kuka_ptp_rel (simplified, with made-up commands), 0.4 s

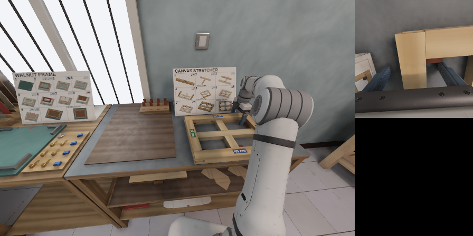R joints 9 32 73 0 75 65, 664 -94 15, -1 0 -100, -96 -28 1, 98. Torso joints 255. Base. Camera 10 166 461, 79 15 -60, 18 -98 0

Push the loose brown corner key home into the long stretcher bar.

PTP_REL {A1 0.83, A2 -1.81, A3 2.99, A4 0.01, A5 -1.16, A6 -0.83}
